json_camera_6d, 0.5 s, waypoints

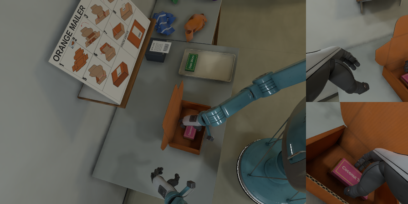R 190 128 1125, 18 41 89, -93 -23 29, 60, tips 15 9 125, 21 84 126, 4 84 125. L 62 288 908, 33 -14 93, 93 23 -29, 50, tips 15 -14 125, 21 -79 125, 4 -79 125. Base. Camera 1906, -18 -41 -89
{"right": {"position": [0.190, 0.128, 1.125], "rotation": [-0.322, 0.884, -0.339, -0.930, -0.227, 0.291], "gripper": 0.060, "thumb": [0.015, 0.009, 0.125], "index": [0.021, 0.084, 0.126], "middle": [0.004, 0.084, 0.125]}, "left": {"position": [0.062, 0.288, 0.908], "rotation": [0.171, -0.963, -0.207, 0.928, 0.228, -0.294], "gripper": 0.050, "thumb": [0.015, -0.014, 0.125], "index": [0.021, -0.079, 0.125], "middle": [0.004, -0.079, 0.125]}, "base": [0.000, 0.000, 0.000]}

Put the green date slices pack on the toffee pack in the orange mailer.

{"right": {"position": [0.192, 0.097, 1.060], "rotation": [-0.322, 0.885, -0.336, -0.939, -0.254, 0.231], "gripper": 0.066, "thumb": [0.015, 0.006, 0.125], "index": [0.021, 0.087, 0.126], "middle": [0.004, 0.087, 0.125]}, "left": {"position": [0.062, 0.288, 0.908], "rotation": [0.171, -0.963, -0.207, 0.928, 0.228, -0.294], "gripper": 0.050, "thumb": [0.015, -0.014, 0.125], "index": [0.021, -0.079, 0.125], "middle": [0.004, -0.079, 0.126]}, "base": [0.000, 0.000, 0.000]}
